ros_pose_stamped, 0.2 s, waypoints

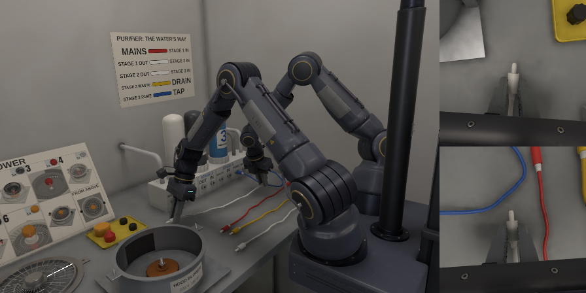R 474 -150 43, -1 -34 -94, -100 3 0, 13. L 540 254 42, 7 34 -94, 98 -20 0, 13. Base. Camera -204 792 528, 67 -69 -27, -73 -68 -6
right_pose: {position: {x: 0.4744, y: -0.1498, z: 0.0431}, orientation: {x: 0.686, y: -0.707, z: 0.120, w: 0.121}}
right_gripper: {position: 0.0133}
left_pose: {position: {x: 0.5400, y: 0.2542, z: 0.0423}, orientation: {x: -0.762, y: -0.624, z: -0.136, w: 0.112}}
left_gripper: {position: 0.0132}
base: {forward: 0.0000, left: 0.0000, turn_left: 0.000}

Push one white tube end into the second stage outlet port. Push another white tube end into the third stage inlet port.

right_pose: {position: {x: 0.4630, y: -0.1460, z: 0.0704}, orientation: {x: 0.737, y: -0.654, z: 0.130, w: 0.113}}
right_gripper: {position: 0.0000}
left_pose: {position: {x: 0.5401, y: 0.2498, z: 0.0702}, orientation: {x: -0.808, y: -0.562, z: -0.144, w: 0.101}}
left_gripper: {position: 0.0000}
base: {forward: 0.0001, left: 0.0000, turn_left: 0.000}
